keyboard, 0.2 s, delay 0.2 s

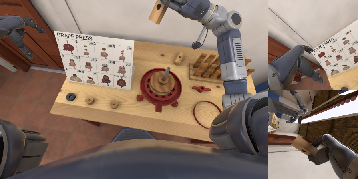R 115 239 465, -71 0 71, -60 -53 -60, 24, tips 15 27 124, 24 66 125, 6 65 126, -10 43 56, -22 41 51. L -375 330 347, 2 99 17, -12 17 -98, 96, tips 15 13 123, 23 -106 124, 6 -106 125, -10 -40 66, -21 -39 60. Base. Head -5 65. Camera 682, 0 91 42, 100 0 0

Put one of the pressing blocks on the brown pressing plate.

R> d1 f1 x15 L> d11 r2 w1 q1 l2 thumb 0 -4 1 index 0 5 2 middle 0 2 1
